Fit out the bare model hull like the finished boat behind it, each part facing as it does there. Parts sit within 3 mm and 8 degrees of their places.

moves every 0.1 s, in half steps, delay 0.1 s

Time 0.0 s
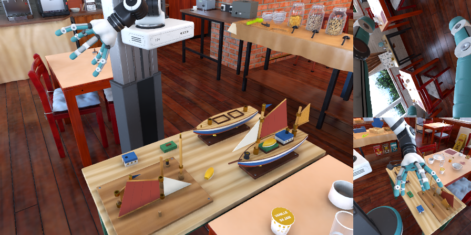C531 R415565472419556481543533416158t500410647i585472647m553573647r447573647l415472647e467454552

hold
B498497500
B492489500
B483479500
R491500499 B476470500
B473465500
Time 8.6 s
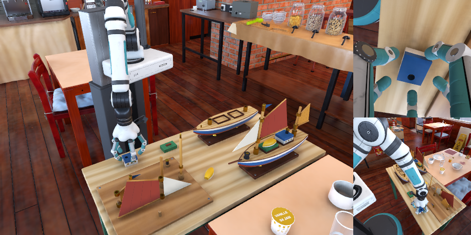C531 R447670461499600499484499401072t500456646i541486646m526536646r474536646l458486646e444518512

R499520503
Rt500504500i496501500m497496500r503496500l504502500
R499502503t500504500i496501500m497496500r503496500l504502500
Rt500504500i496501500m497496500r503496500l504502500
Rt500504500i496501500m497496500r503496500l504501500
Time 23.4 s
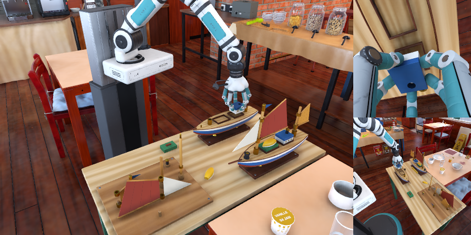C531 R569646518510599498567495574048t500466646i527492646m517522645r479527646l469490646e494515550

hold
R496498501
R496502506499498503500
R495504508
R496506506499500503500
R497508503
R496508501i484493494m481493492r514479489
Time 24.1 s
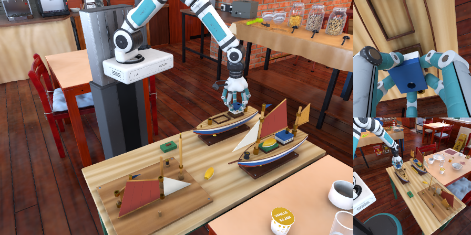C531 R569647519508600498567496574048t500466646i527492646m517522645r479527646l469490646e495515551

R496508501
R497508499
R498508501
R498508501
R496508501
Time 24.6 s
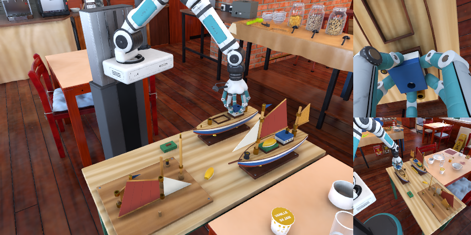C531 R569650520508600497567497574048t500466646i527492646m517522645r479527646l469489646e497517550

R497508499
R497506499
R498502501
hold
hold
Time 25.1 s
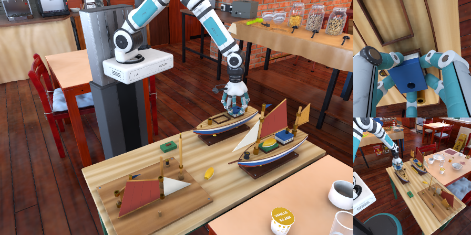C531 R569653520508600497567497574048t500466646i527492646m517522645r479527646l469489646e497518550

Rt499513495i489499496m490492494r511484492l518507492
Rt500504499i496498499m495498499r504494498l506502498
Rt500499500i500499500m500501500r500500501l500500501
Ri500499500r500501500l499500500
Ri501499500m500501500r500501500
Rt500500499m500501500r500500499l500500499
Rt500498500i503498500m501503500r498502500l498499500
Rt500493500i509496500m505509500r496506500l494498500
Rt500493500i510496500m506510500r496506500l493498499
Rt500496500r498504500l496499500
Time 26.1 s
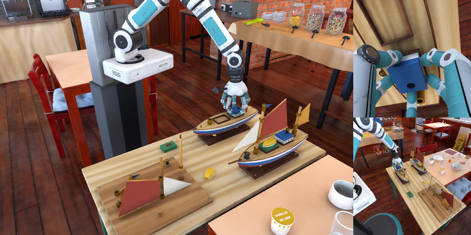C531 R569653520508600497567497574058t500461647i532491646m520526646r477531646l464488647e498518550

Rt500501500m502504501r500501500
Rt500501500r501499500
Rt500501500
Ri500499501
hold
R497494499
R497476499
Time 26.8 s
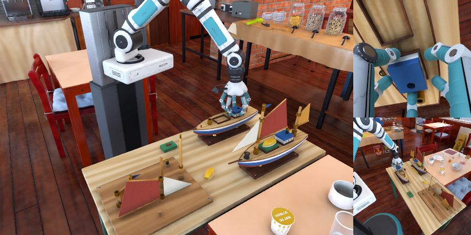C531 R569653520508600497567497574067t500458646i540487647m524534647r475534646l460487647e498518550

R493456498499504498500
R480442492499514496500
R465436485497522492500t500498500i502500500m501501500r499501500l498500500
R440442475498528488500t500495500i505499500m503504500r497504500l495499500
R417452466496532484500t500495500
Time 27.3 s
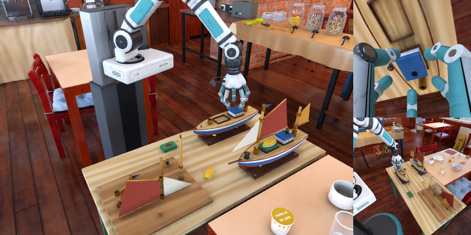C531 R565641518511599495573495568068t500458646i540487647m525534647r475534646l460487647e490510552

R406464458494534483500
R401476457493534486500
R401488457493534488500
R401496455496534489500
R401504455497534492500
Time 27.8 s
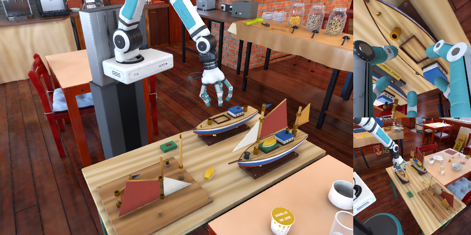C531 R544633508521597486588487545077t500453647i544486647m527538647r473538646l455486647e469499555

R401510455501534496500
R401518457502534499500
R403524457506534504500
R407532455509534507500
R410540456514534508500
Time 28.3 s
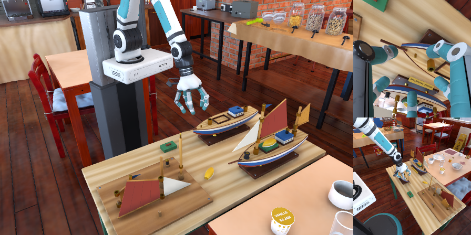C531 R515637495520596480598483512077t500453647i544486647m527538647r473538646l455486647e460496553

R415550459515536507500
R420560461516536509500
R431572468516534509500
R446580475515532507500
R467576484510528505500
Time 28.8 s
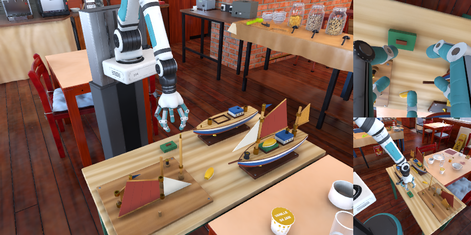C531 R494650486509599488598489481077t500453647i544486647m527538647r473538646l455486647e461503537

R483564494507522502500
R491536499503512501500
hold
hold
hold
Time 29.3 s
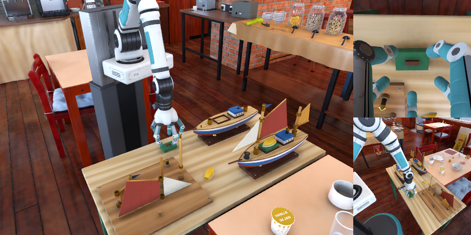C531 R488666483504600495592494461077t500453647i544486647m527538647r473538646l455486647e465511525

hold
hold
R501500502
hold
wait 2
R498514501499500498500
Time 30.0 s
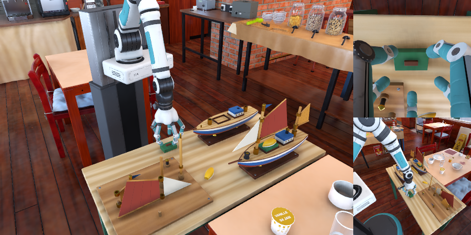C531 R488666483504600495592494462077t500453647i544486647m527538647r473538646l455486647e465511525

R497528499
R497532499
R498528501t500502500i497500500m499498500r501499500l502501500
R499524503t500505500i494502500m497496500r503496500l505502500
R498520501m497496500l505502500
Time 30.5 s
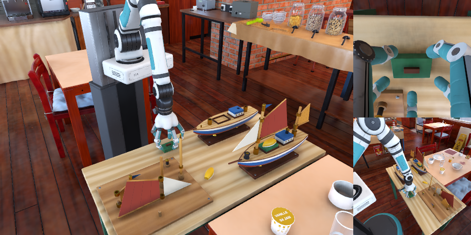C531 R488672483505600495592494462077t500454647i544486647m527538647r473538646l456486647e467516521

R498510501t500505500i494502500m497496500r503496500l505502500
Rt500505500i494502500m497496500r503497500l506501500
Rt500505500i494502499m500500499r503497500l501500499
Rt500505500i494502499m500500499r502496500l500500499
Rt500505500i495502499r502496500
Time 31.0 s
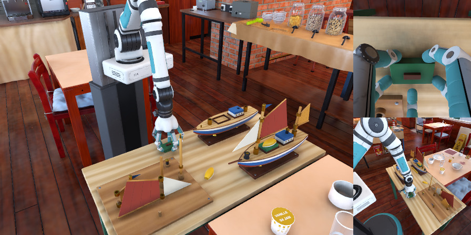C531 R488675483505600494592493462064t500462646i535489647m525534647r477532646l461487647e468518519

Rt500505500i500499500r502496500
Rt500505500i501499500r503497500
Rt500505500r503497500
Rt500505500i501500500m500501500r503497500
Rt500499500r502496500
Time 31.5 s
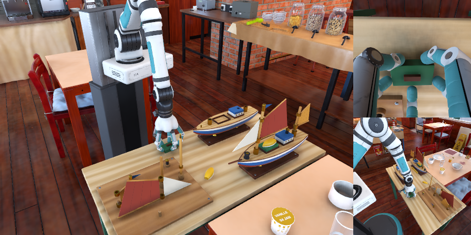C531 R488675483505600495592494462056t500468647i533489646m525535646r480528646l460487646e468518519

Rt500499500r502496500
Rt500505498i495502498m497495499r503496498l505502499
Rt500512495i486505495m491488496r507490494l514505496
Rt500517492i479507491m486481492r512483490l522507492
Rt500516493m486480492r512482490l522507492
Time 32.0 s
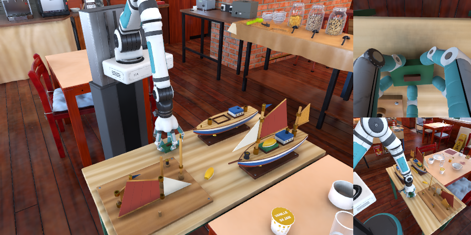C531 R488675483505600494592493462051t500471646i530490645m525534646r483524646l461488646e468518519

Ri485507493m486481492r512482490
R498496501i487508494
R499480503i488509494
R500460506499500498500m485481492l521507492
R509442524497500497500
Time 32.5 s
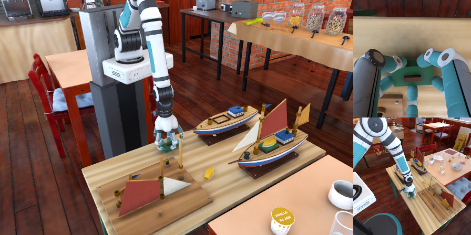C531 R488674483505600494592493462050t500473646i526489644m524534646r483524646l462488646e468516520

R518430544492502495500i488510494r512481490
R532426559486502492500
R546428566487502488500
R559434563491502486500i489510494m485481491r512480489
R570440557493502488500
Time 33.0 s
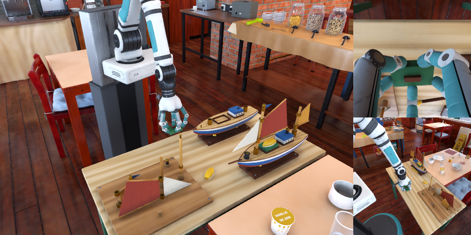C531 R495656494511598486591484461050t500473646i526490644m524534646r483524646l462488646e464502540

R582448551498502488500
R590454542503502490500
R597462533507502495500i489511494l521508491
R603470524509502501500
R605480515511502507500
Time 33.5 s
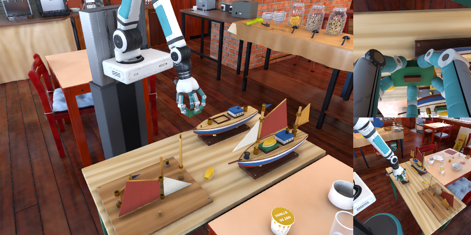C531 R515643506519597483588476460050t500473646i527490644m523535646r482524646l462488646e464497554

R605492507510502509500m485480491r511481490l521509492
R598508500508502510500
R584524497508502510500
R556536495505502509500t499513494i490511494r511481489l521509491
R530542495502502506500
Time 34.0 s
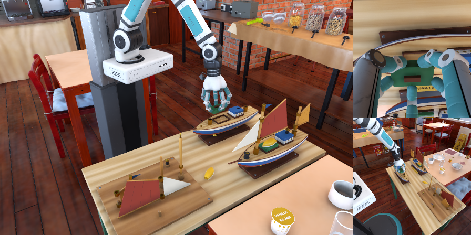C531 R545643509509599492589488456050t500473645i527491644m523535646r482524646l462488646e481505550

R510526498
Rt499513494i491511495r512480489l521510491
hold
R497498499
hold
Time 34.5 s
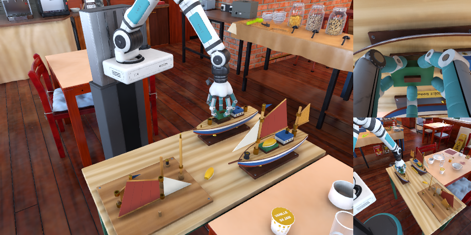C531 R550649508507599492589491455050t500473645i527491644m523535646r482524646l462488646e487510547

R497502499499498498500
R496506499499496498500t499512495i492512495m485479490r511480489
R496508499499496498500
R497508499
R498506501
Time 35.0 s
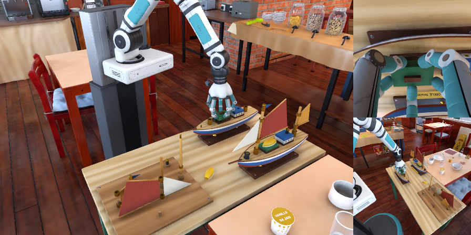C531 R550650508508599492590490457050t500473646i527491645m523535646r482524646l462488646e487511547

R498508501
R496508501
R496508499t499512495i493512496m486478490l521511491
R497508499
R498508501
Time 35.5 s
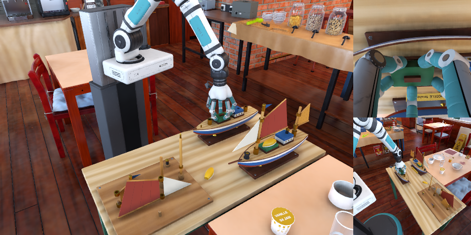C531 R549653508508599492590489457050t500473646i527491645m523535646r482524646l462488646e488512546

R498498501t499512495
Rt499511495l522511490
Rt499511495
Rt499511495
Rt499511495
Rt499511495i493512495m484479489r512479488
Rt499510496i492507496m486481491r511481490l520510492
Rt499505498i497504498m493491497r505491496l509505497
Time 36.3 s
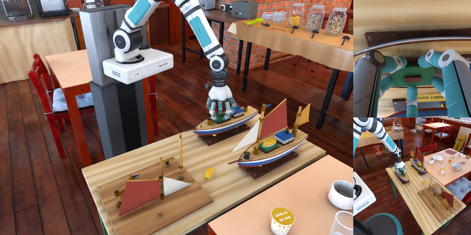C531 R549653508508599492590490457050t500473646i527491645m524534646r482525646l462489646e489512546

Rt500499500i501500500m500500501r500500501l500500501
Rm500501500r499500500l499500500
Rt500499500r500500499
Rt500499500i501500500m500500499r500500499l500500499
Rt500498500i502500500m501501500r499501499l499500499
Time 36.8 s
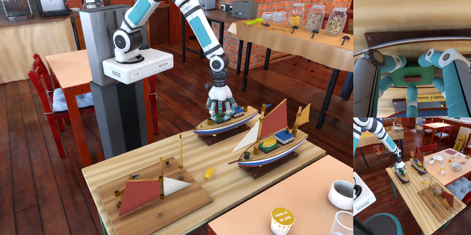C531 R549653508508599492590490457054t500472646i528490645m525536646r481527646l460488646e489512546

Rt500493500i508498501m504504500r496505500l495498500
Rt500486500i511497501m506507500r494508500l491497500
Rt500485501i513496501m507508500r493510501l490496501
hold
Rt500495500
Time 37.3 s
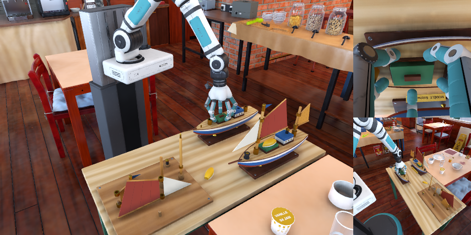C531 R549653508508599492590489457073t500459646i538487646m529541646r476534646l453486646e489512546

Ri503499500m504504500l496497500
Rl496496500
Rm504505500l495496500
Rm505505500l495495500
hold
Rm506506500l496494500
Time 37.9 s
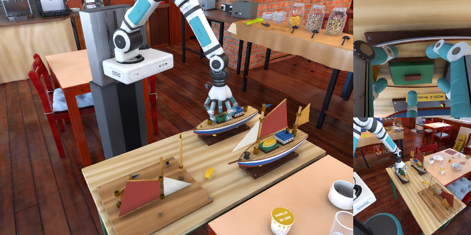C531 R549653508508599492590489457080t500454646i544486646m530542646r473537647l450486646e489512546

hold
Rm507507501l495494501
Rl495493501
R498500501m507507501
R498488501m508507500
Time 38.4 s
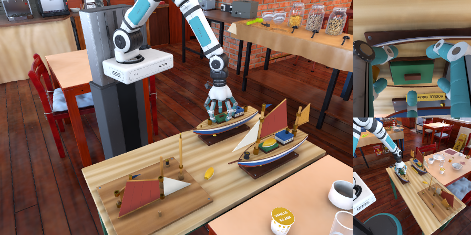C531 R549653508508599492590489458081t500454646i544486646m531543647r473537647l450485647e488512546

R498472501l495493500
R498460501m507506500l497494500
R496460499m501502500l499497500
R497472499m497497500l503503500
R497488499m494495499l505505499
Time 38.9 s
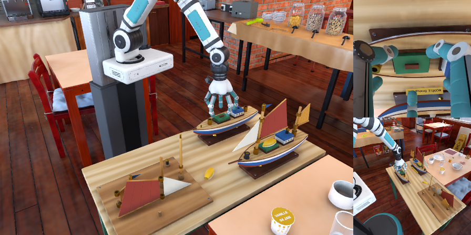C531 R549645508508599492590489457087t500454646i544486646m538550647r473537647l446478647e485509548

Rm495494499l505505499
Rm496496500l504503500
Rm497497500l504502500
Rm498497500
Rm498497500l503501500
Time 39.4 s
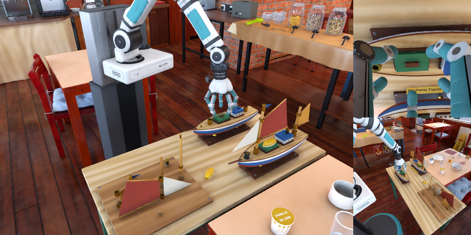C531 R549645508508599492590489457081t500454646i544486646m531543646r473537647l452484647e484508549

R496498499m498497500l503501500
Rm498497500
Rm498497500
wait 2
Rt500499500i501500501r499501500l499500500
Rt500491503i514496503m504506503r495507502l490497502
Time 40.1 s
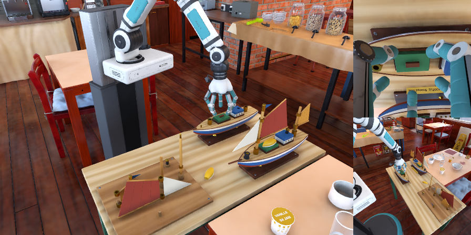C531 R549645508508599492590489457077t500454646i544486646m528538646r473538647l455485647e484508549

Rt500478504i539488500m513518504r486519503l465489501
Rt500466501i553483491m521528501r480527501l450484494
Rt500469498i547485485m520527497r481526498l452485487
Ri528490486m513518496r486518496l464488482
Rt500488497
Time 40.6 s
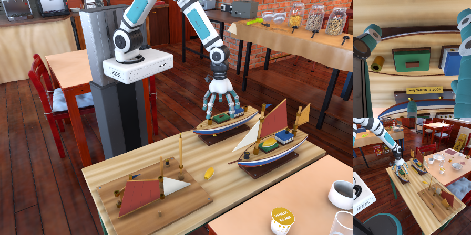C531 R549645508508599492590489457150t500417648i599468640m549567648r452566649l403468641e484508549

Ri510496492l490497492
Rt500498500l496499496
R498492501t500508500m499498500r502498500
R498474501499504498500t500512500i502500498m496495500r504495500
R498454501501506496500t500511499m495493500r506493500
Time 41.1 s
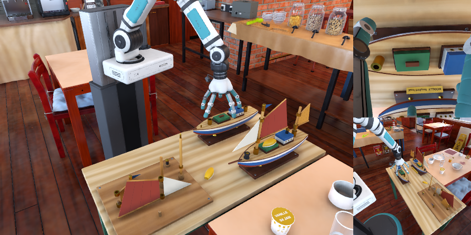C531 R549644508508599492590489457158t500415647i612463630m552571647r448571647l390464632e484508549

R498440501500508494500t500509500m494492500r506492500
R499432498500510494500t500507500m494492500r506492500
R504428499501512491500t500505500m494492500r506491500
R508428497501512491500t500505500m494491500r507491500
R510430498498510490500t500505500m494491500r507491500
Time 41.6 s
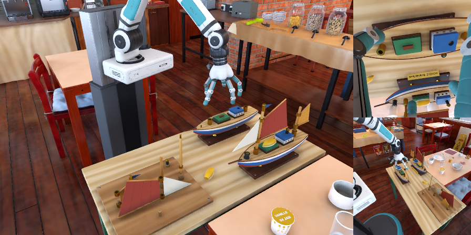C531 R551627508514599491584483449128t500428647i610464632m543558647r458558647l391465633e475501554

R516430496498510488500t500506500m494491500r507491500
R522434496498512488500t500507500m493491500r507491500
R530440495498512490500t500507500m493491500r507490500
R536454493498508490500t500508500m493491500r507490500
R538470493498506490500t500508500m493491500r507490500
